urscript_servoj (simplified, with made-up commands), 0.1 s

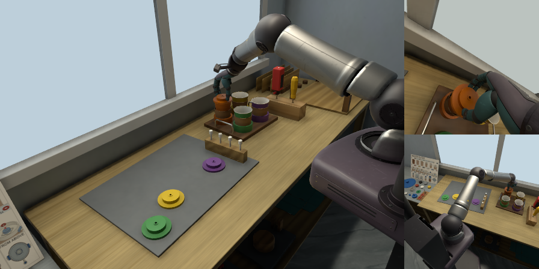R joints -12 70 -42 55 -110 -34 136, 800 -47 146, 3 -2 -100, 100 2 3, 50, tips 15 13 124, 24 78 126, 7 77 126, -10 43 56, -22 42 51. Torso joints 731. Base. Camera -215 655 645, 76 -43 -49, -52 -85 -5
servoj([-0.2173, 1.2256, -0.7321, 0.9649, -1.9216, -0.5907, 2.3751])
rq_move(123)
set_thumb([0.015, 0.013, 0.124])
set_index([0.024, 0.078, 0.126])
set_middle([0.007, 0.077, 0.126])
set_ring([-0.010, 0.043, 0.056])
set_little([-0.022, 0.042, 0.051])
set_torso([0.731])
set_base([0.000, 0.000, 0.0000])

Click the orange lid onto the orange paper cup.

servoj([-0.2105, 1.2459, -0.7230, 0.9540, -1.9113, -0.5777, 2.3668])
rq_move(164)
set_thumb([0.015, 0.024, 0.123])
set_index([0.024, 0.073, 0.126])
set_middle([0.006, 0.072, 0.124])
set_ring([-0.011, 0.042, 0.056])
